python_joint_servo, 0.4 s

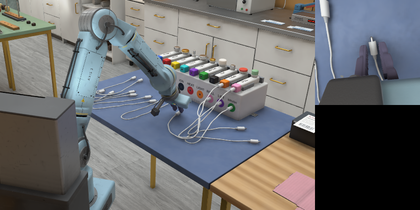R joints 7 23 -30 120 63 22 -79, 507 -256 30, 49 -19 -85, -36 -93 0, 19. Torso joints 343. Camera -834 -489 706, 88 20 -44, 24 -97 2
arm.servo_j([0.131, 0.408, -0.531, 2.093, 1.092, 0.385, -1.378])
arm.gripper.move(0.019)
torso.move(0.343)

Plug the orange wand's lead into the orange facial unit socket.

arm.servo_j([0.187, 0.425, -0.463, 2.110, 1.214, 0.345, -1.486])
